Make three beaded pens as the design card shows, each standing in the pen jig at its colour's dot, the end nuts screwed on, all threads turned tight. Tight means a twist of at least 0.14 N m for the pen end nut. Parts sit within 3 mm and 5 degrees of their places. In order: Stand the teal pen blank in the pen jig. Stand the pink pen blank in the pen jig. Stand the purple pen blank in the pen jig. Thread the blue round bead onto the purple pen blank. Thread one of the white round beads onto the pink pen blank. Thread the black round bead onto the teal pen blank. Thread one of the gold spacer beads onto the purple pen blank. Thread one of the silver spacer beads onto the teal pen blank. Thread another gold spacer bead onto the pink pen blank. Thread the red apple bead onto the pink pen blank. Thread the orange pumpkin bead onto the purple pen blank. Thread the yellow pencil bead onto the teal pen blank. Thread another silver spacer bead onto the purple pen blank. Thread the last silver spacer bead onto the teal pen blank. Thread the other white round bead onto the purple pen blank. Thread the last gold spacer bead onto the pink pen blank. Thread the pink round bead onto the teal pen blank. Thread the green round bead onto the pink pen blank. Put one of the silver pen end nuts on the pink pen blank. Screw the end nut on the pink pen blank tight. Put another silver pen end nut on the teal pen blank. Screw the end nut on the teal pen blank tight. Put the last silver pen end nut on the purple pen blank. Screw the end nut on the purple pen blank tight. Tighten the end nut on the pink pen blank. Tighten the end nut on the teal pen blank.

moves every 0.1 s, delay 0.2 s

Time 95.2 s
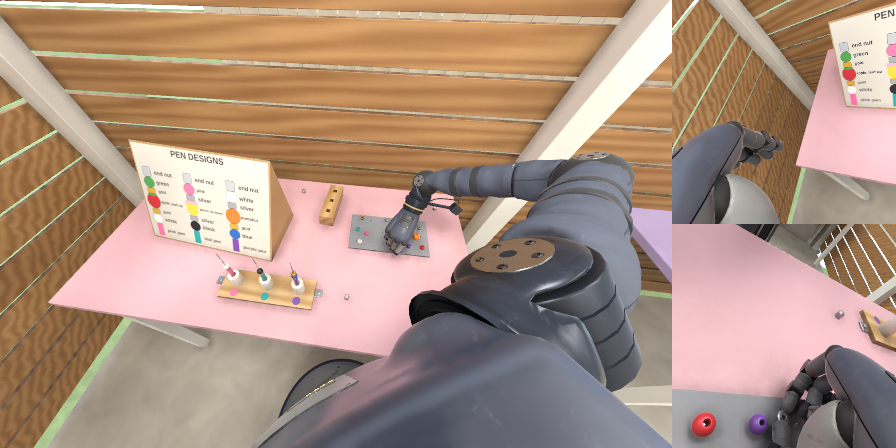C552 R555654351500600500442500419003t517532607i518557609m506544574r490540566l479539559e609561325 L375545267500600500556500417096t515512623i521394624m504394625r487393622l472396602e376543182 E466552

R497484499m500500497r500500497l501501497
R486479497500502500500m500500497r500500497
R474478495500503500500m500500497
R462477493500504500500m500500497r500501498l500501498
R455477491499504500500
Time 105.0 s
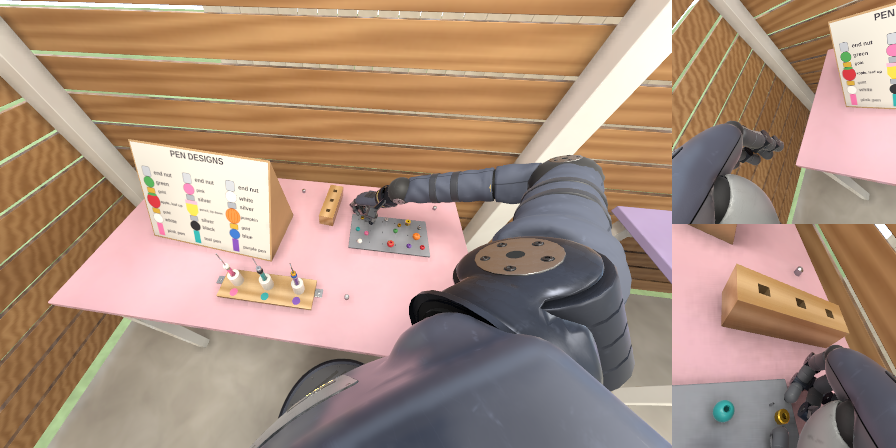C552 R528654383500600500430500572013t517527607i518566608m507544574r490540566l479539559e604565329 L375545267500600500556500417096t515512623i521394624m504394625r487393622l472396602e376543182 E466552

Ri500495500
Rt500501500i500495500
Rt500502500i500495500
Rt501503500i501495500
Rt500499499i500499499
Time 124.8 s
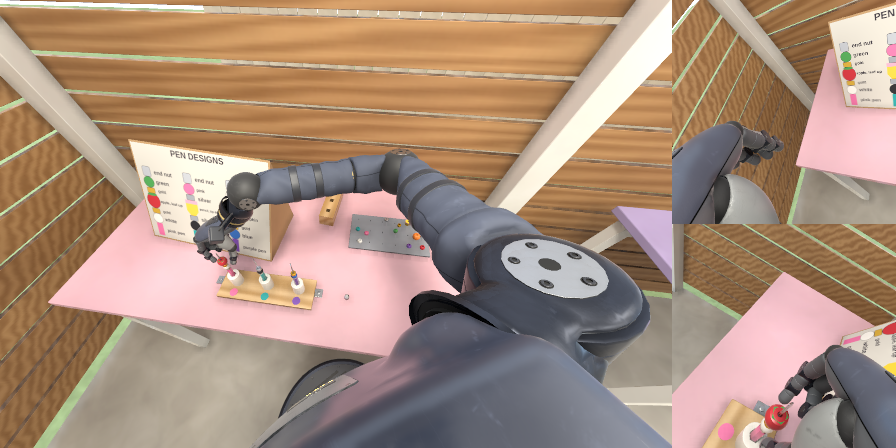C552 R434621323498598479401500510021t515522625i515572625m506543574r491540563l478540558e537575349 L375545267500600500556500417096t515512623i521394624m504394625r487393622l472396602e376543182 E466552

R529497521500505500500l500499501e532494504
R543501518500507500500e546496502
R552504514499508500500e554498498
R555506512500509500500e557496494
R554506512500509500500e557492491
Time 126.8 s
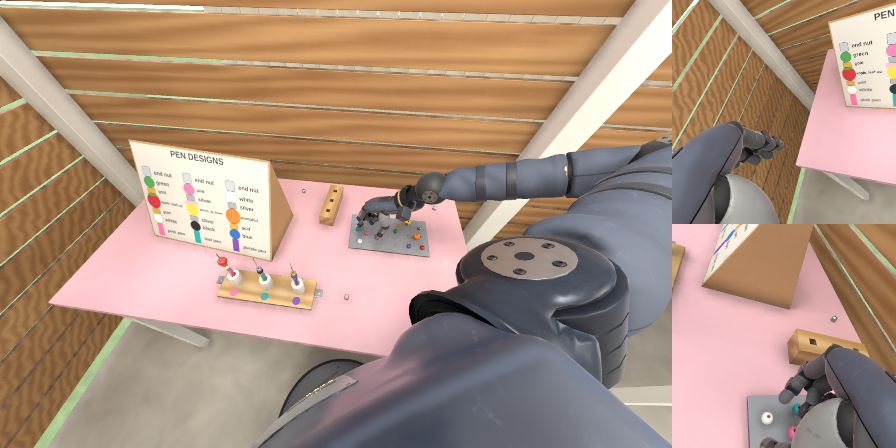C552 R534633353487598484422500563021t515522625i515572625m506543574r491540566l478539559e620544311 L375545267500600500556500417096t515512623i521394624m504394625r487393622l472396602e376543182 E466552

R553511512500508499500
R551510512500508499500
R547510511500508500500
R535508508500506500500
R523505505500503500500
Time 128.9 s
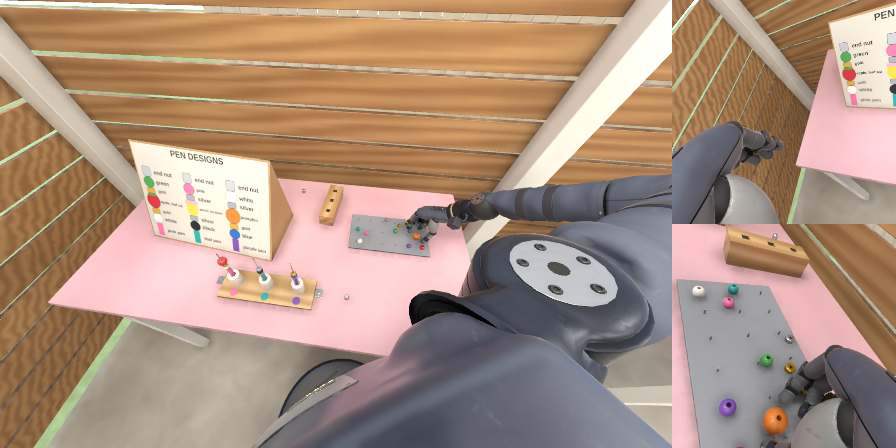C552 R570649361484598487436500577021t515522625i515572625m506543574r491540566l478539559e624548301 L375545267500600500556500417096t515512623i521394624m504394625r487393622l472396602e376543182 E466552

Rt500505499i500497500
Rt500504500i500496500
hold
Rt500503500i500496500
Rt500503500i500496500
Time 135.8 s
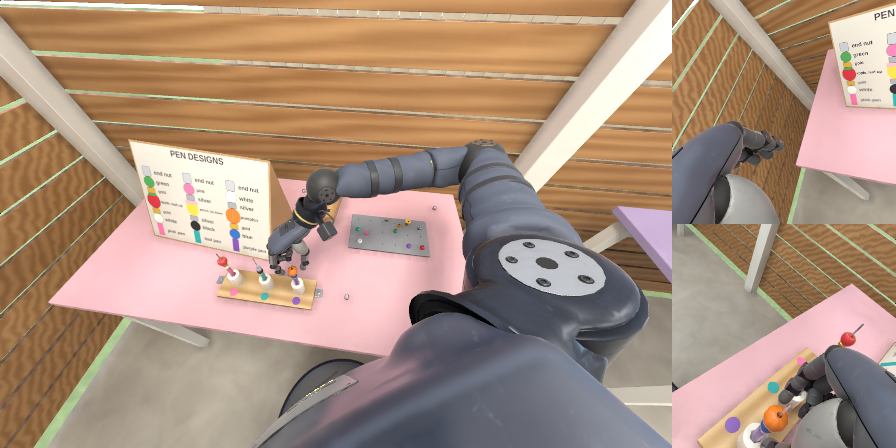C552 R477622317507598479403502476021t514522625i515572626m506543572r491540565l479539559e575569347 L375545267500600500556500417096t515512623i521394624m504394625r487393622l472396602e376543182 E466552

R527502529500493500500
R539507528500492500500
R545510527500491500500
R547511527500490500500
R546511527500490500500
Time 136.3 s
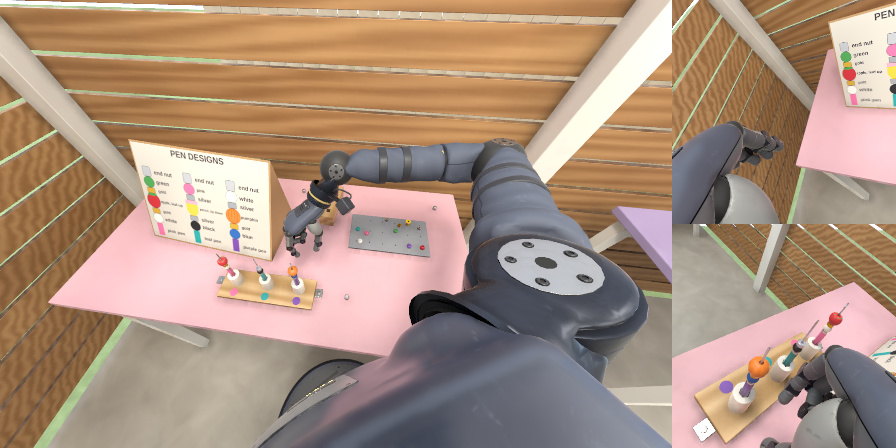C552 R490622332509598480406502466020t514522625i515571626m506543574r491540566l479539559e587566342 L375545267500600500556500417096t515512623i521394624m504394625r487393622l472396602e376543182 E466552

R546511527500490500500e520491489
R547512527500490500500
R547511527500490500500
R547511526500490500500
R546511527500490500500
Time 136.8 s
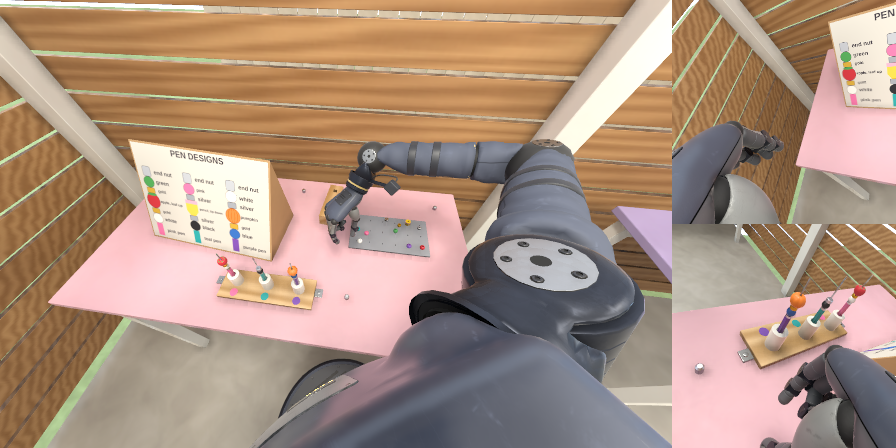C552 R512627345511598482413501451020t514522625i515571626m506543574r491540566l479539559e596563337 L375545267500600500556500417096t515512623i521394624m504394625r487393622l472396602e376543182 E466552

R546512527500489500500
R546511527500490500500
R546511527500490500500
R547511527501490499500
R545511526501490499500e494501505
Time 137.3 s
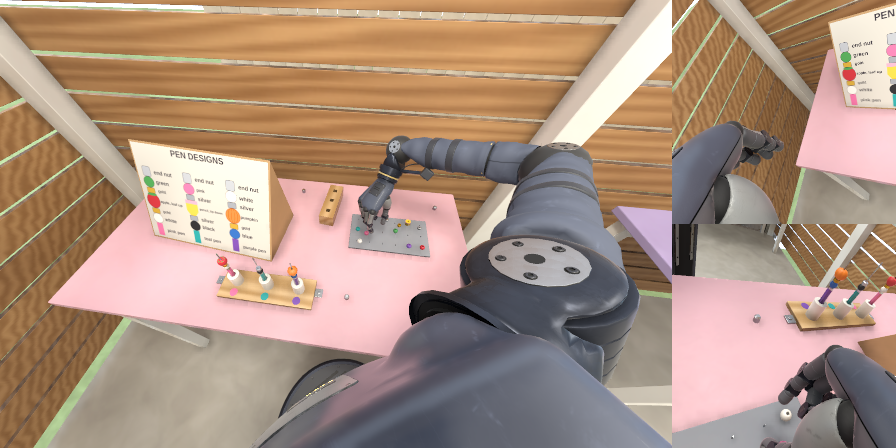C552 R540634361513598484424500435020t514522625i515571626m506543574r491540566l479539559e600563334 L375545267500600500556500417096t515512623i521394624m504394625r487393622l472396602e376543182 E466552

R543511524500490500500
R535508521500492500500
R525506515500494499500
R514504509
R505502503
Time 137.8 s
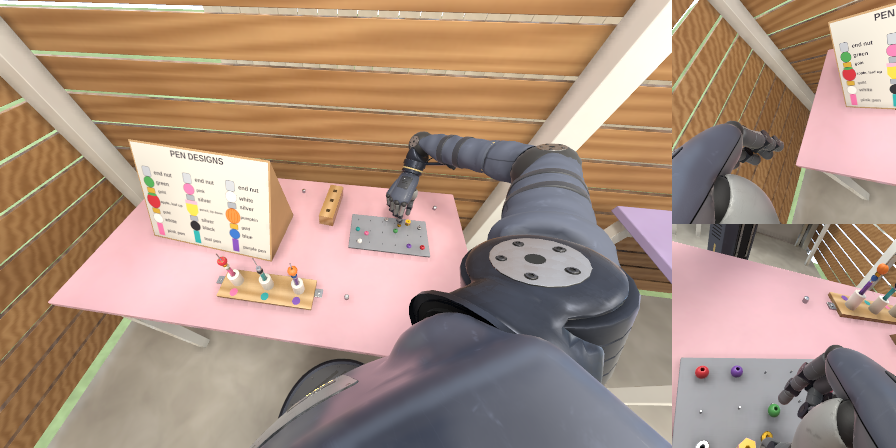C552 R561639373515598486435499424020t514522625i515571626m506543574r491540566l479539559e597564335 L375545267500600500556500417096t515512623i521394624m504394625r487393622l472396602e376543182 E466552

hold
hold
R501509499t501502499i500496499
R501518498t501507499i501492499m500500498r499501499l500500499
R500519499t500502500i500497500m500501500r499500500l500500501
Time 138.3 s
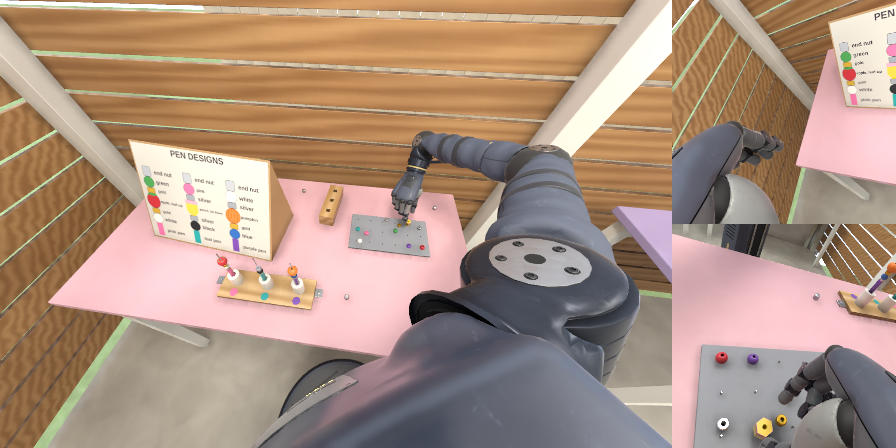C552 R565640375516598487437500422020t514522625i515571626m506543574r491540566l479539559e596565336 L375545267500600500556500417096t515512623i521394624m504394625r487393622l472396602e376543182 E466552

R500515500t500504499i500496499m500500499r500500499l500500499
R500511500t499500500i499501500m500500501r500500501l500500501
R500507500t500502500i500497499l501500500
Rt501505500i501494499m500500498r500501498l500501498
Rt501505499m500500497r500500497l501500497
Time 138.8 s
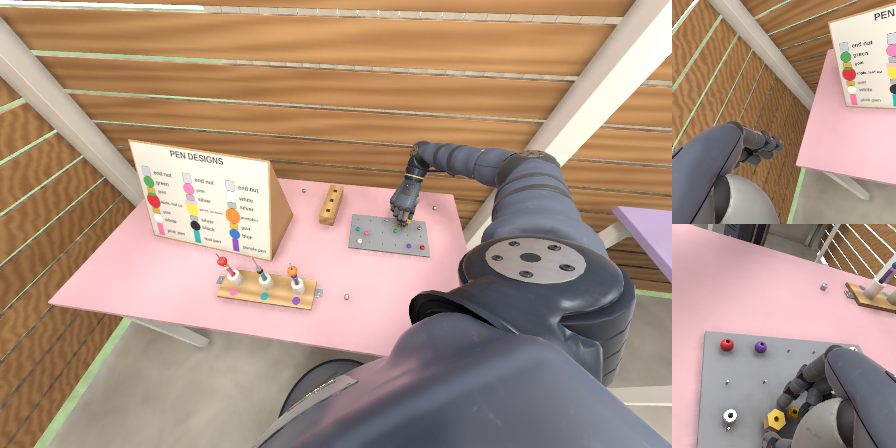C552 R565648374516598487437500422013t515527623i515565625m506543573r490540565l479539559e593569337 L375545267500600500556500417096t515512623i521394624m504394625r487393622l472396602e376543182 E466552

Rt500499501i499503501m500500501r500500501l500500501
Rr500500502l500500502
Ri499506501m500500502r500500502l500500502
Rt500503500i500497500m500501501r500500501
Rt500507500i500495500
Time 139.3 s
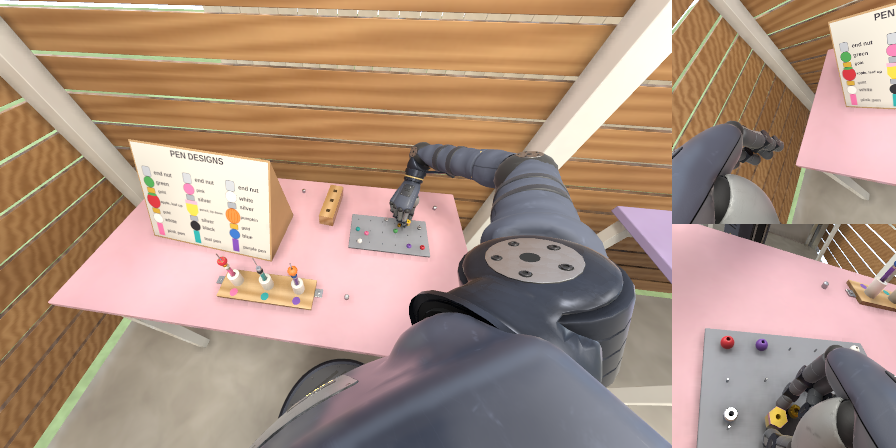C552 R565649375516598487437500422012t515527625i515566625m506543574r490540566l479539559e593569337 L375545267500600500556500417096t515512623i521394624m504394625r487393622l472396602e376543182 E466552

hold
Rt500505500i501495500
Rt500500499i501495500
Ri500497500
Rt500506498i500496498m500500499r500500499
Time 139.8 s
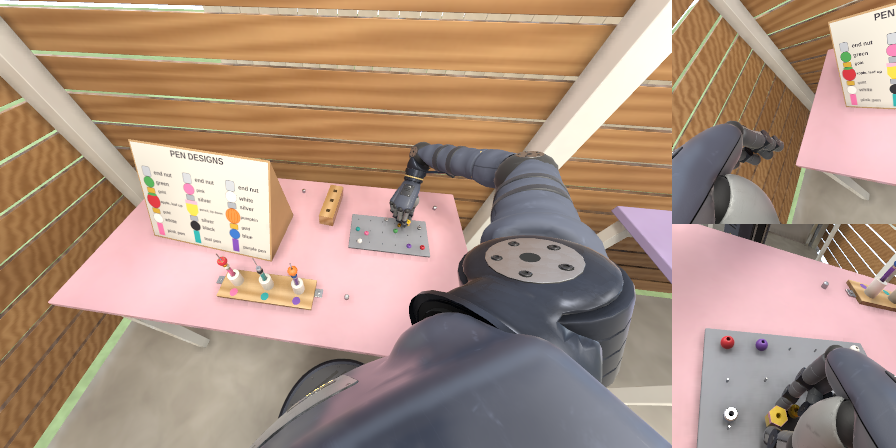C552 R565649375516598487437500422006t515532625i515562626m506544574r490540566l479539559e593569337 L375545267500600500556500417096t515512623i521394624m504394625r487393622l472396602e376543182 E466552

Rt501511498i501494498m500500497r500500497l500500497
R500499499l501500497
R499492499t501509498i501494498m500500497r500500497
R496484498t501508498i501493498m500500497r500500497l501501498
R486481493500502500500m500500497l500500498
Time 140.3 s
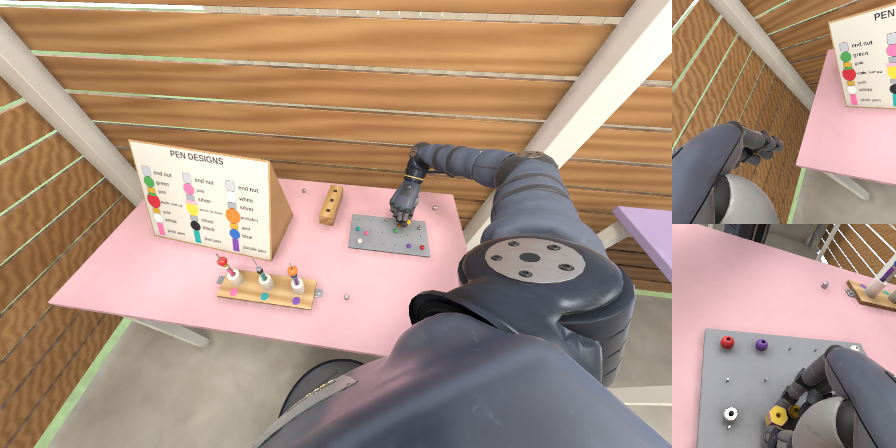C552 R565649374517598487437500422004t515533624i516561626m507544572r490540564l479539557e593569337 L375545267500600500556500417096t515512623i521394624m504394625r487393622l472396602e376543182 E466552

R474482487500506500500m500500497r500500497l500500498
R462483482500508500500m500500497r500500497l500500498
R456483479500510501500
R453484478500510501500m500500497r500501498l500501498e504491499
R453484478500510500500
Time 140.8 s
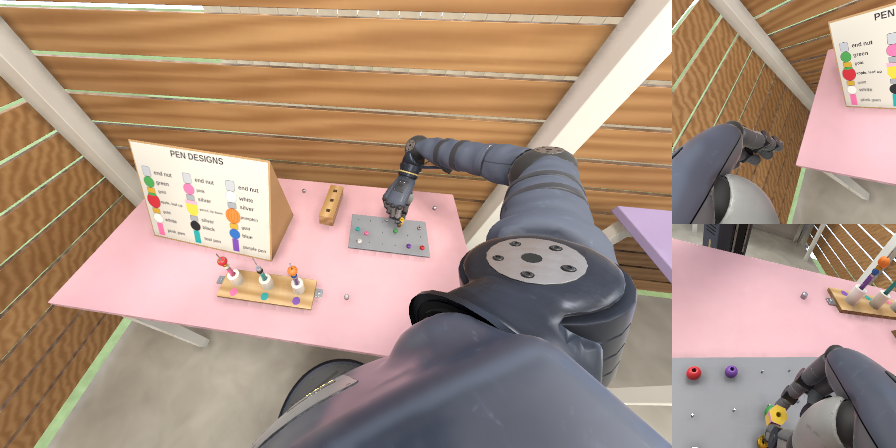C552 R552639368516598486431500428004t515534624i516561626m507544567r490540559l479540554e598564335 L375545267500600500556500417096t515512623i521394624m504394625r487393622l472396602e376543182 E466552

R453484477500511500500
R453484477500511501500t501507498r499501499l500501499
R453484478499510501500
R453484478499510501500
R453484478500510501500
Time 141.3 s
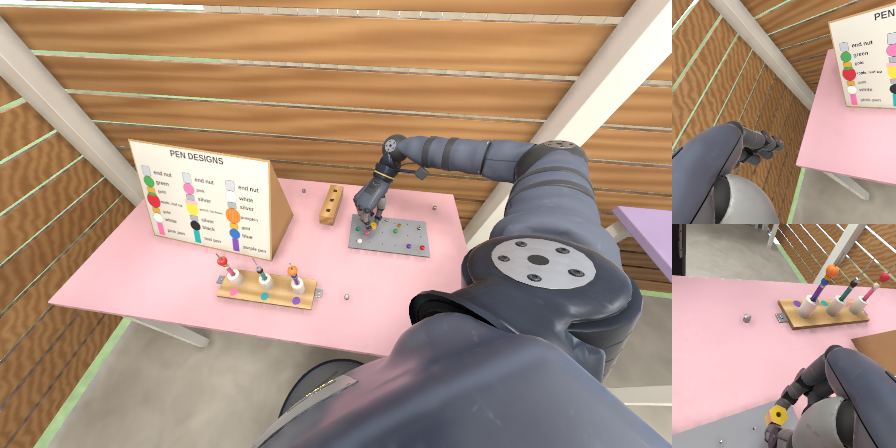C552 R527630356513598483418501442004t515534624i516561626m507544565r490541558l478541552e597562336 L375545267500600500556500417096t515512623i521394624m504394625r487393622l472396602e376542182 E466552

R454484478500510500500
R454484477500511500500
R453484477500511501500e482501511
R453484478500510501500e478499513
R454484478500510500500
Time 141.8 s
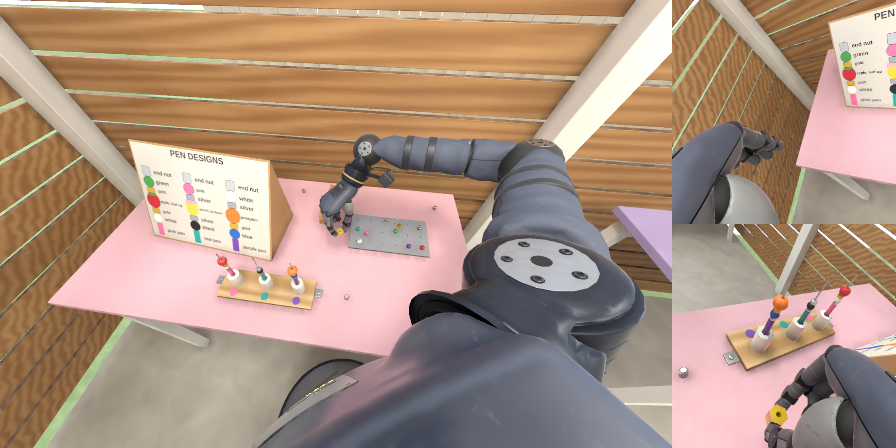C552 R501622344509598481409501459004t515534624i516561626m507544565r490542557l478541552e590564341 L375545267500600500556500417096t515512623i521394624m504394625r487393622l472396602e376542182 E466552

R454484477500510500500
R454484477500510501500
R454484478500511501500
R454485478500511500500e462497513
R456485478500510500500e460494512
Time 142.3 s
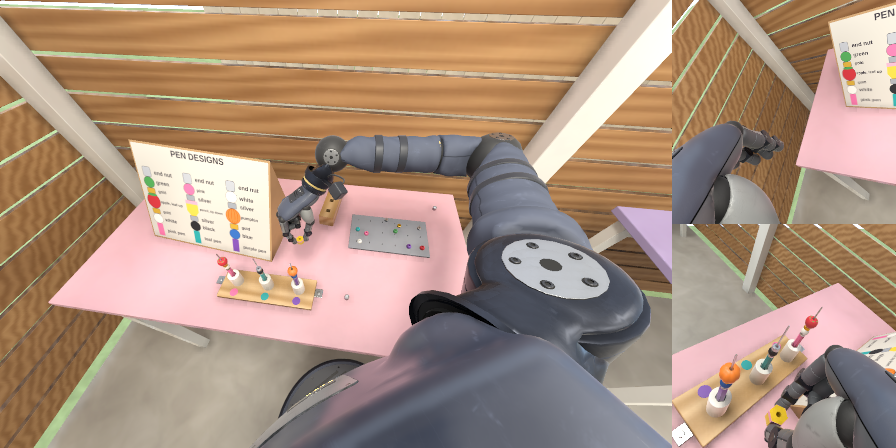C552 R479614333506598480403500474004t515534624i516561626m507544565r490542557l478541552e577565346 L375545267500600500556500417096t515512623i521394624m504394625r487393622l472396602e376543182 E466552

R459486480500509501500e462495509
R469489485500507501500
R480492490500505500500
R491496495
R498499499
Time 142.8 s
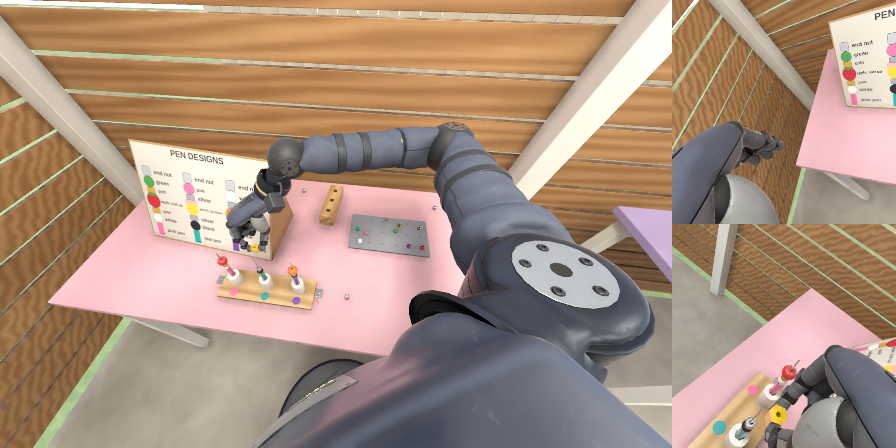C552 R457607323502598479400500491004t515534624i516561626m507544565r490542557l478541552e558563352 L375545267500600500556500417096t515512623i521394624m504394625r487393622l472396602e376542182 E466552

R501500501500500501500
hold
hold
R502502497500500501500
R504503495501500502500
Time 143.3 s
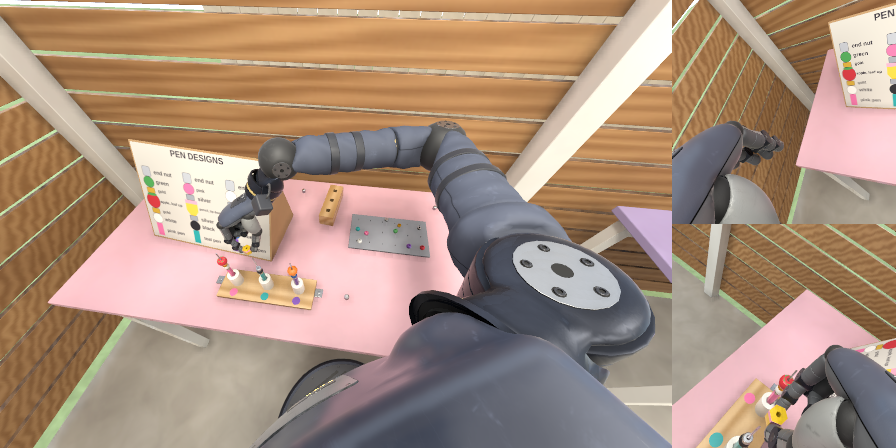C552 R454606322501598479400500493004t515534624i516561626m507544565r490542557l478541552e555562352 L375545267500600500556500417096t515512623i521394624m504394625r487393622l472396602e376543182 E466552

R505504496
R504505498500500501500
R501505499
R500505500
R500506500
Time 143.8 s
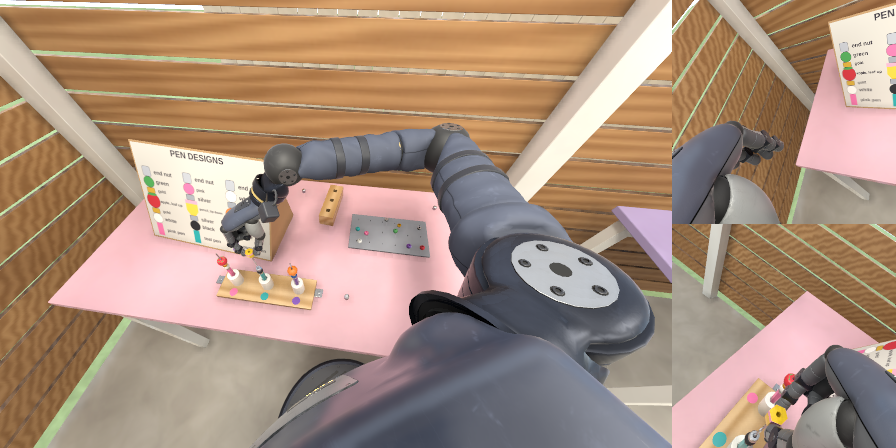C552 R455607320499598480400498493004t515534624i516561626m507544565r490542557l478541552e557564352 L375545267500600500556500417096t515512623i521394624m504394625r487393622l472396602e376543182 E466552

R500507500
R500511500
R500516500
R500520500
R500520500
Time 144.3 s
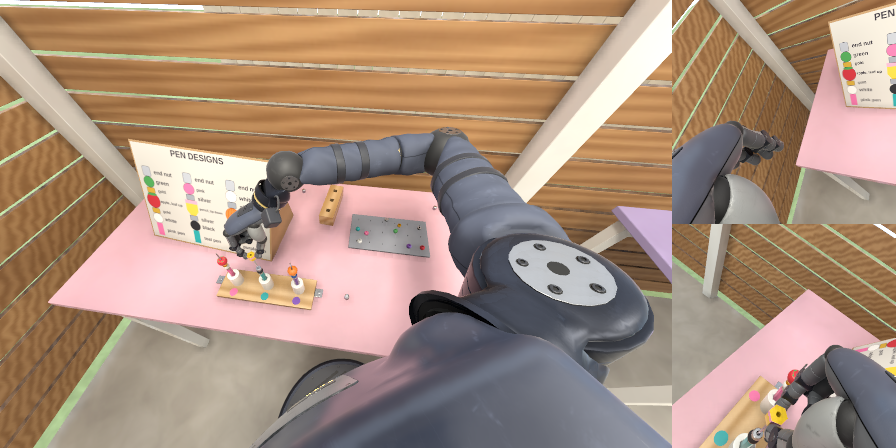C552 R455611320499598480400498493004t515534624i516561626m507544565r490542557l478541552e558566351 L375545267500600500556500417096t515512623i521394624m504394625r487393622l472396602e376543182 E466552

R500517499
R500512499
R500506500
hold
hold
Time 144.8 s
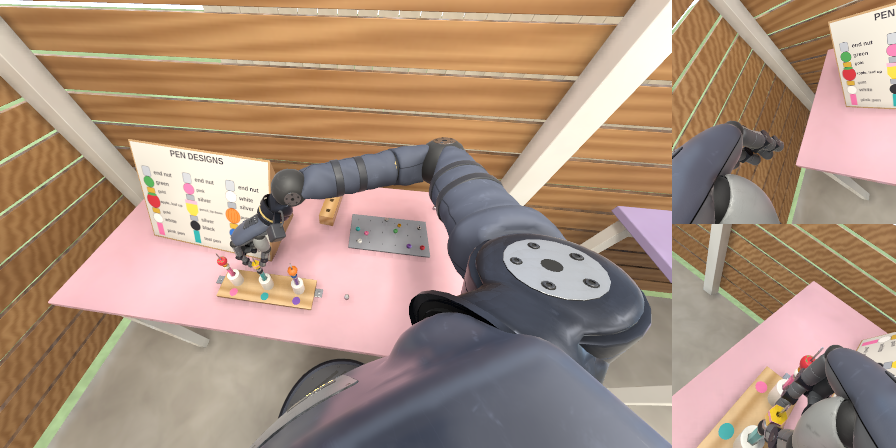C552 R455621320499598480400498493004t515534624i516561626m507544565r490542557l478541552e558570350 L375545267500600500556500417096t515512623i521394624m504394625r487393622l472396602e376543182 E466552

Rt501505499i501494498r500501500
Rt500502500i500498500r500501500
Rt500499500i500501500r500499500
Rt500498500i500503500r500499500
Rt500497500i500503500
Rt500496500i500504500
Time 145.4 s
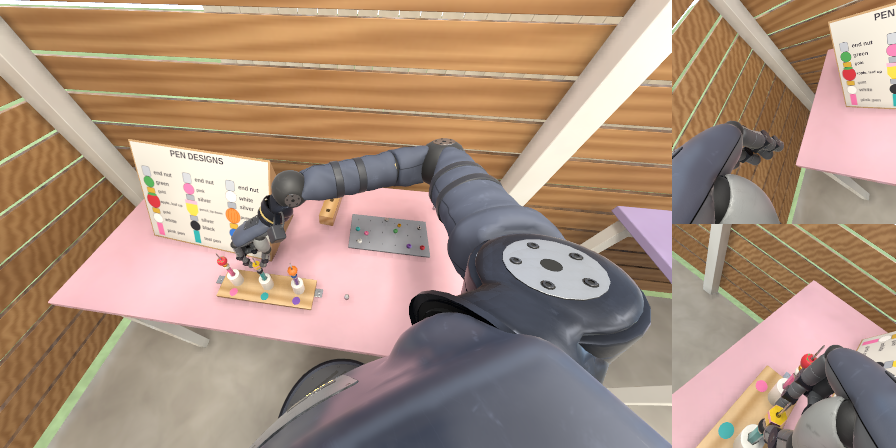C552 R455621320499598480400498493006t515532625i516562626m507544565r490541557l478541552e558570350 L375545267500600500556500417096t515512623i521394624m504394625r487393622l472396602e376543182 E466552

Rt500495500i499504500m500499503r500500502l500499501
Rm500498504r500501504l501498505
Rm500499507r500499506
Rr500500504l500500504
R501499500m499501504l500500502
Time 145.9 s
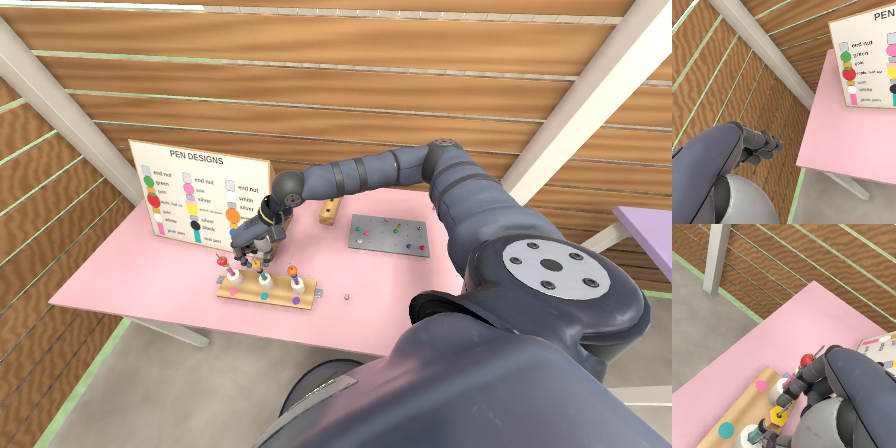C552 R455621320499598480400498493013t515527625i515567626m507543568r490541560l479540555e558570350 L375545267500600500556500417096t515512623i521394624m504394625r487393622l472396602e376543182 E466552

R500492500r500500502l500500502
R500483501m500500502r500500502e499490502
R500473502m500500502r500500502l500500502e499485503
R500468502r500500502e501482504
R500472502l501500501e500485503
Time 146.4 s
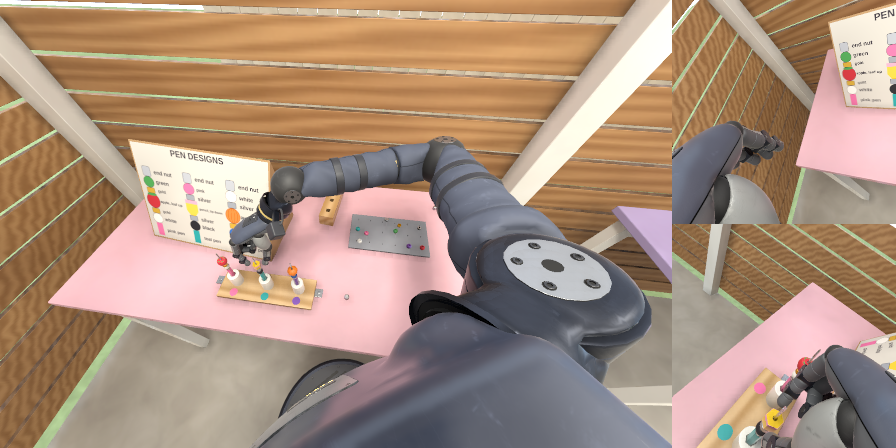C552 R455618320499598480400498493014t515527625i515568626m506543573r490541564l478539558e558569351 L375545267500600500556500417096t515512623i521394624m504394625r487393622l472396602e376543182 E466552

R500480501e500490502
R500489501e500495501
Re499500500
hold
hold
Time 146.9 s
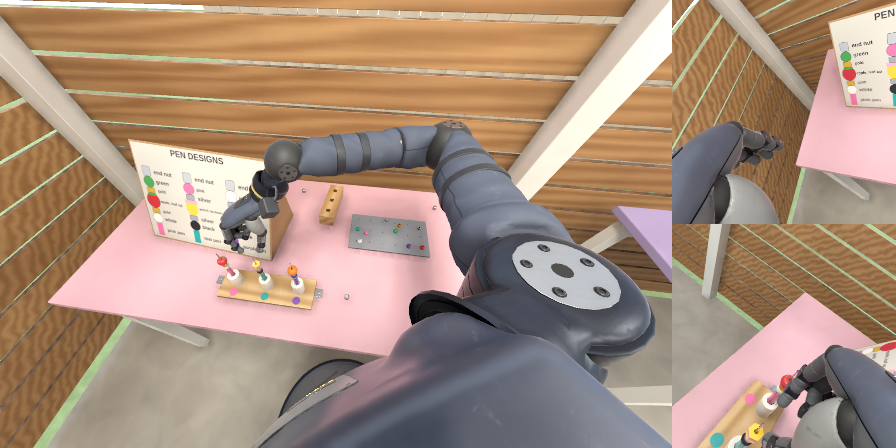C552 R455605321499598480400498493014t515526625i515568626m506543574r490541566l479539560e558562352 L375545267500600500556500417096t515512623i521394624m504394625r487393622l472396602e376542182 E466552

hold
Rt500496501i500505501
Rt499484502i499518502
Rt500471501i500530500
Rt500467498i500531497
Rt501476496i501521496
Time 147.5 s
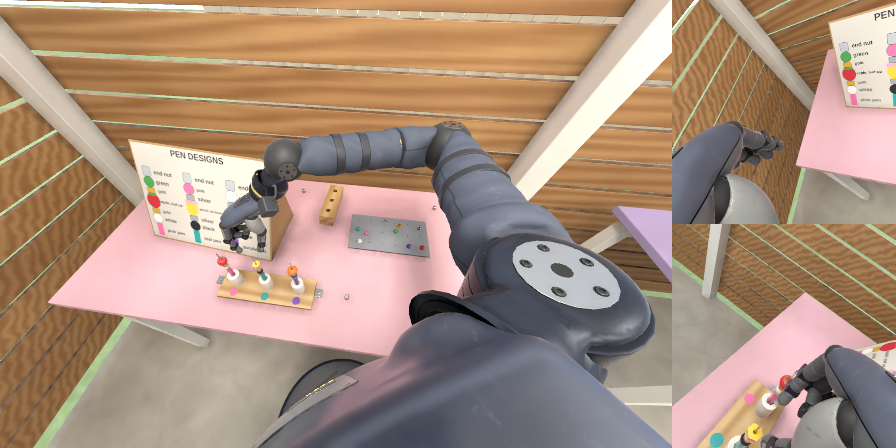C552 R455605321499598480400498493021t515522626i515574627m506543574r490541566l479539560e558562352 L375545267500600500556500417096t515512623i521394624m504394625r487393622l472396602e376543182 E466552

hold
hold
hold
Rt500499500
hold
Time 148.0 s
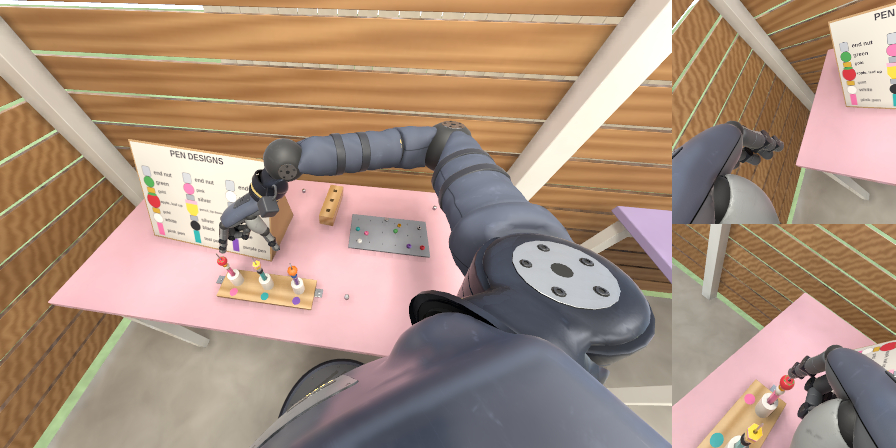C552 R455605321499598480400498493071t515489623i515605624m506543574r490541566l479539560e558562352 L375545267500600500556500417096t515512623i521394624m504394625r487393622l472396602e376543182 E466552

R501500500t500508501i500497501
R507503504t500513502i500489502
R516507510501501500500t500513501i500489501
R527511517502502500500t500510498i500488499
R537515523502503499500t500510491i500489492
R543517526502504499500t500512484i500487485
R545519528503504500500t500510484i500488484
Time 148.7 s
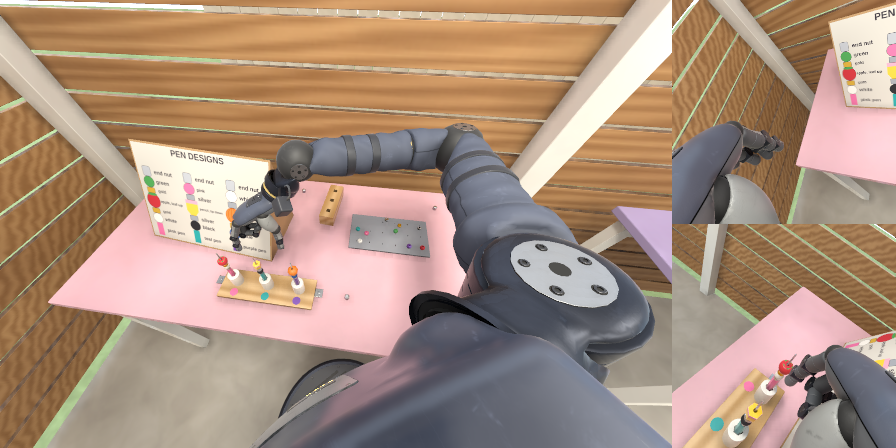C552 R464609326499598482400498495049t516504624i515591625m506543574r490541566l479539560e570563349 L375545267500600500556500417096t515512623i521394624m504394625r487393622l472396602e376543182 E466552

R545519528503503500500t501511489i501490489e543493482
R545519529503503499500t501512496i501490496
R544519529503504499500i501493499
R545520529503504499500t501508500i501495500
R545519529503504499500i501495500
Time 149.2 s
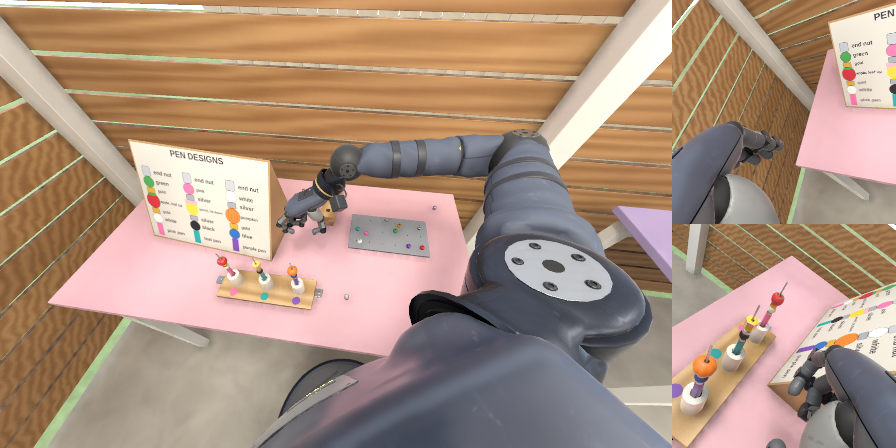C552 R488619342499599487400499502021t517522607i517572608m506543574r490541566l479539560e593561339 L375545267500600500556500417096t515512623i521394624m504394625r487393622l472396602e376543182 E466552

R545519529503504499500t499496499i500498499m500500499r500500499l500500499
R545519528503503499500t500496499i500498500m500501500r500499500l500499500
R545519528503503499500t500501500i500499500
R544519529503504500500t501503500m500500501
R545519529503504500500t500504500
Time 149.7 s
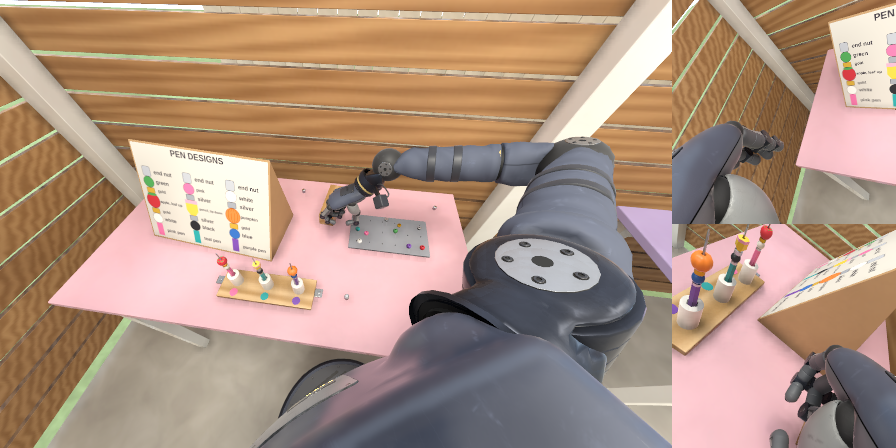C552 R512629357499600492400500509017t517523606i517567607m506544574r490540566l479539559e606557329 L375544267500600500556500417096t515512623i521394624m504394625r487393622l472396602e376543182 E466552

R545519528503503499500t500501499i500497499m500500499r500500499l500501499
R545519528503503499500t500501500i500499500m500500499r500501500l500501500
R543519527503504499500t500501500i500498500r500500499
R540517526503504499500i500501501m500500501r500500501
R531513520
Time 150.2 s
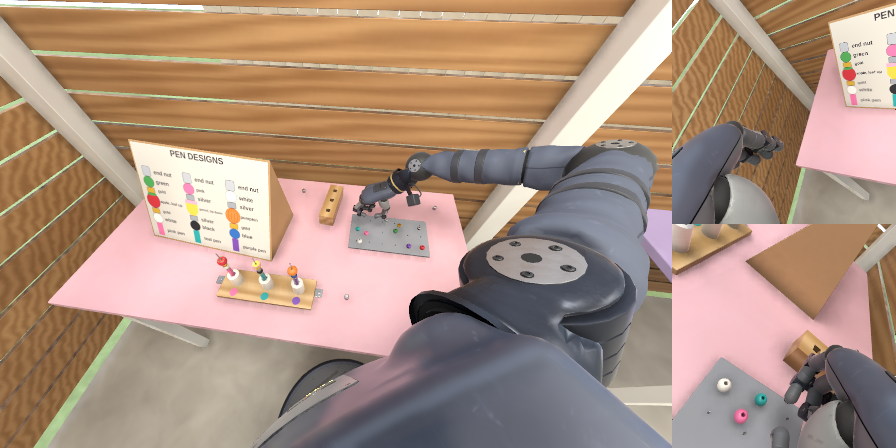C552 R536639373499600497401500515012t517527606i518565607m506543573r490540566l479539559e611555324 L375545267500600500556500417096t515512623i521394624m504394625r487393622l472396602e376543182 E466552

R521509514501501500500i500501500
R511505507
hold
hold
hold
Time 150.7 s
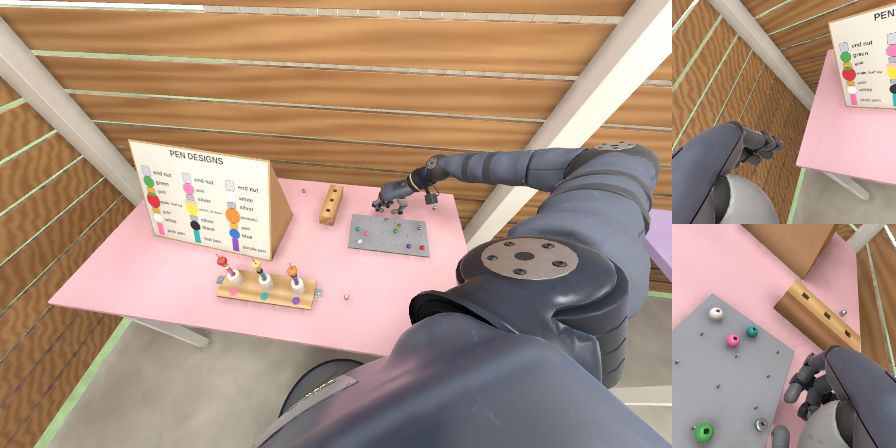C552 R548645381499600500402499519012t517528606i518566608m506543574r490540567l479539560e611556324 L375545267500600500556500417096t515512623i521394624m504394625r487393622l472396602e376543182 E466552

R499509499
R499517498
R499519498
R500515499
R500511499
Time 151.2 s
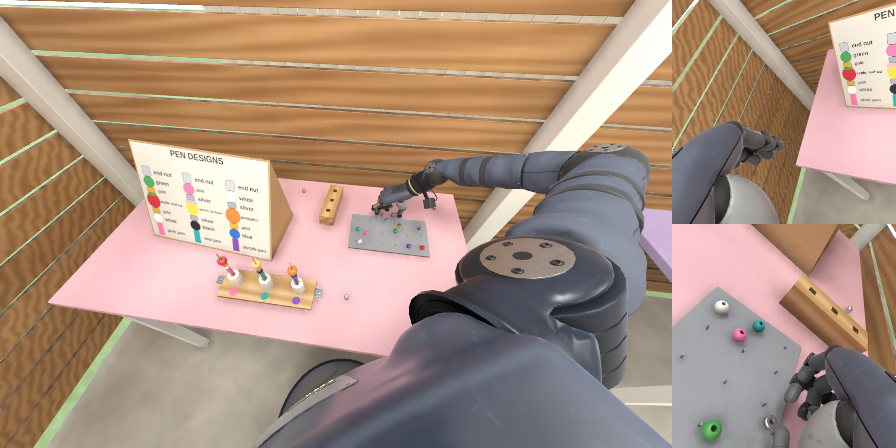C552 R548650380500600500402500519012t517528606i518566608m506543574r490540567l479539560e609558325 L375545267500600500556500417096t515512623i521394624m504394625r487393622l472396602e376543182 E466552

R500507500
R500503500
hold
hold
Rt500505500i500495500
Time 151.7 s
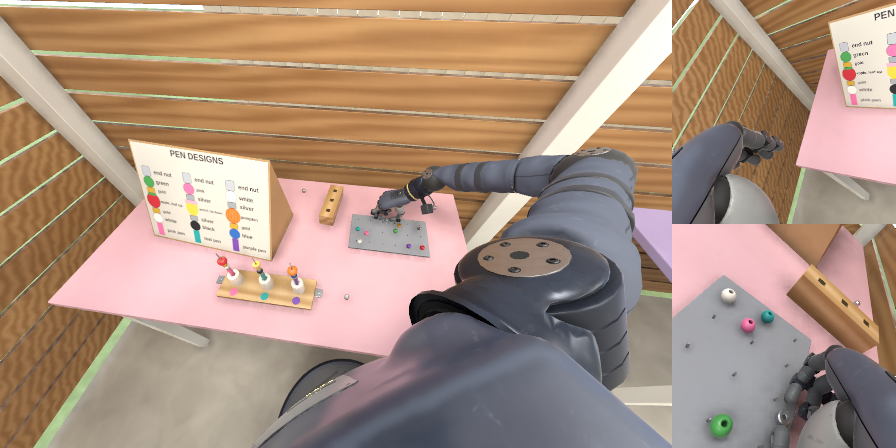C552 R548654380500600500402500519012t517528606i518566608m506543574r490540567l479539560e608560326 L375545267500600500556500417096t515512623i521394624m504394625r487393622l472396602e376543182 E466552

hold
hold
Ri501495500
Ri500495500
Rt500501500i500495500
Rt500502500i500495500
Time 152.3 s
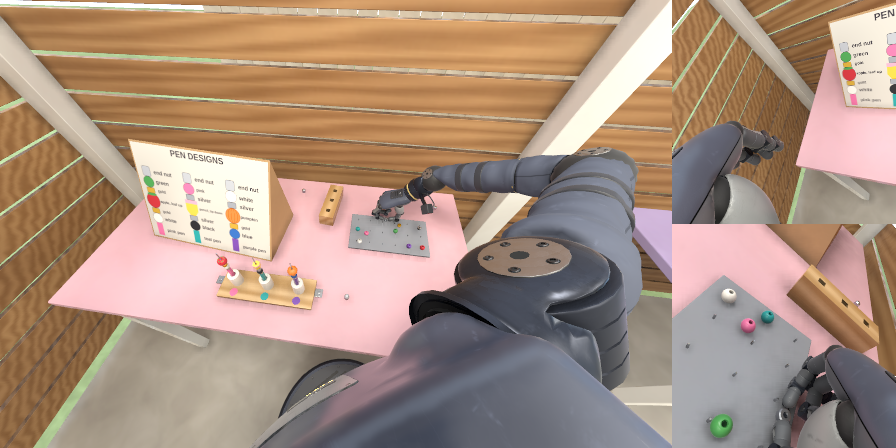C552 R548654380500600500402500519004t517533606i518560608m506543574r490540567l479539560e608560326 L375545267500600500556500417096t515512623i521394624m504394625r487393622l472396602e376543182 E466552

Rt500500499i500499499r500500499
Rt501501499i501498498m500500497r500500497l500500498
hold
R500496500t501504499i501496499m500500497r500500497l501500497
R499488499t500503499m500500497r500500497
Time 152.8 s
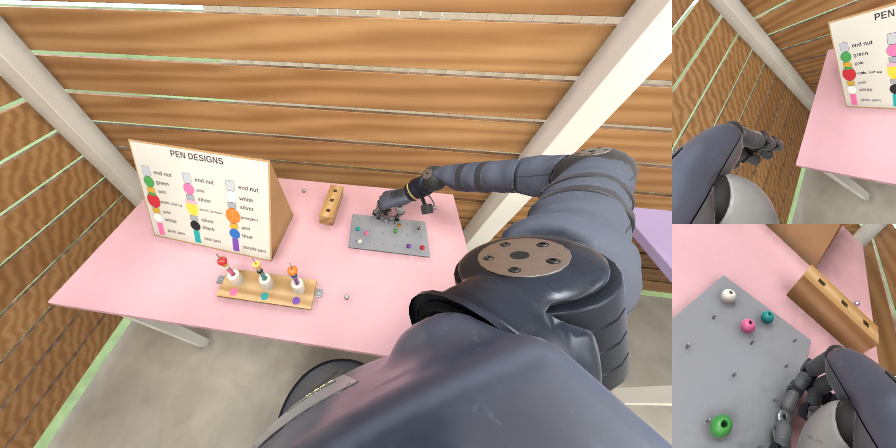C552 R548654380500600500402500519002t517533606i519557608m506544573r490540565l478539559e608560326 L375545267500600500556500417096t515512623i521394624m504394625r487393622l472396602e376543182 E466552

R494480495500499500500m500500497r500500497l501501498
R485477486500496500500m500500497l500500498
R475476477500494500500m500500497r500501498l500500498
R468475472500492500500
R464474469500491500500
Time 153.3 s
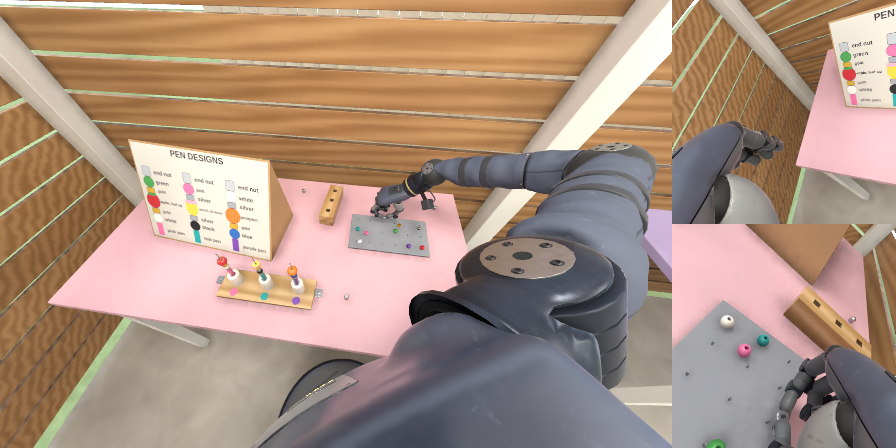C552 R544645376500600500401500515002t518534606i519557608m506544568r490540561l479540555e610557324 L375544267500600500556500417096t515512623i521394624m504394625r487393622l472396602e376543182 E466552

R463474468500491500500r500501499l500501499
R463474468499491500500
R464474468499491500500
R464475468500491500500e493500510
R463475468500491500500
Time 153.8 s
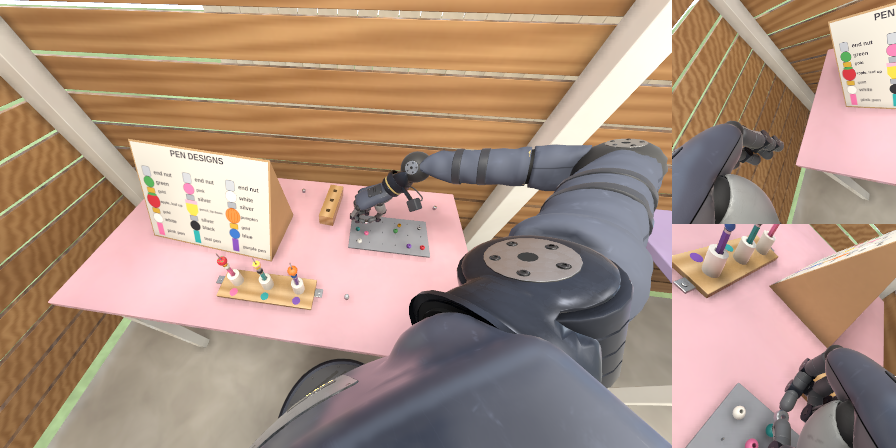C552 R523630358500600500400500497002t518534606i519557608m506544567r490541559l478541554e611555324 L375545267500600500556500417096t515512623i521394624m504394625r487393622l472396602e376543182 E466552

R463474468499491500500
R464476467499491500500
R463477468500491501500
R462480467500490501500
R461483466499490500500e468508525
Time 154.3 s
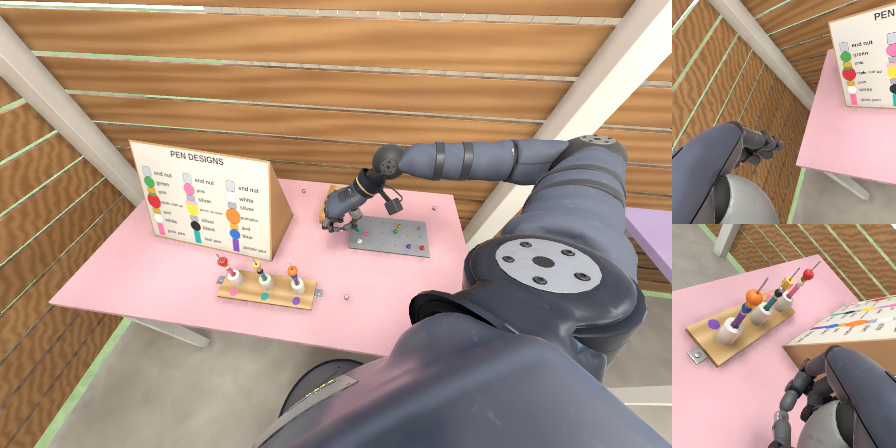C552 R505619342500600500402500482002t518534606i519557609m506544567r490541559l478541554e605557330 L375545267500600500556500417096t515512623i521394624m504394625r487393622l472396602e376543182 E466552

R460487465499491500500e461508526
R460491466500491500500e458508525
R462495466500491501500e456508522
R469498472500493501500e460508516
R478499480499495500500
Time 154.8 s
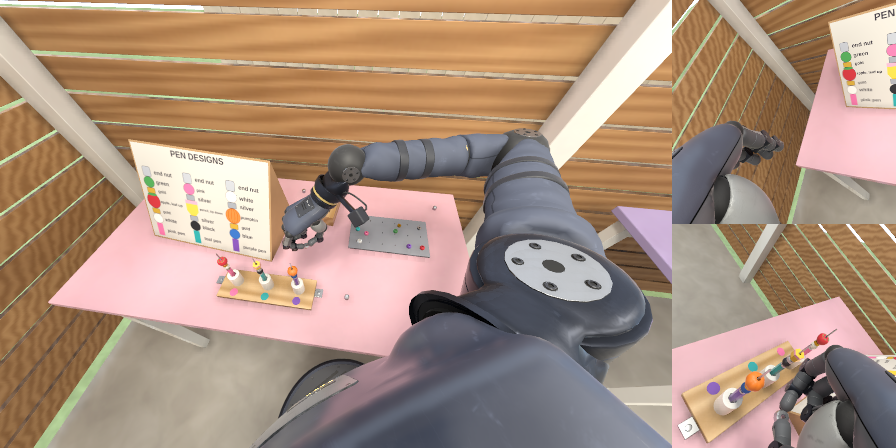C552 R484611324500600500406500465002t518534606i519557609m506544567r490541559l478541554e587561343 L375545267500600500556500417096t515512623i521394624m504394625r487393622l472396602e376543182 E466552

R487500488499497500500
hold
hold
hold
hold
